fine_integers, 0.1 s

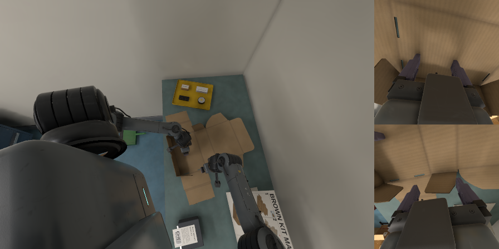R 342 69 874, 1 0 -100, 99 -13 1, 94. L 251 254 815, 0 0 -100, -13 -99 0, 80. Base. Head 66 69. Camera 183 51 1778, 15 33 -93, 91 -41 0
34243,6921,87395,23621,20698,124,9400,25065,25412,81475,31348,-1989,-13,8015,0,0,0,11533,11999

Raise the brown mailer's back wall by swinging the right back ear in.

31723,7199,88792,23919,21141,-722,9400,25078,25410,80284,31312,-1984,72,8027,-15,4,0,11512,11998
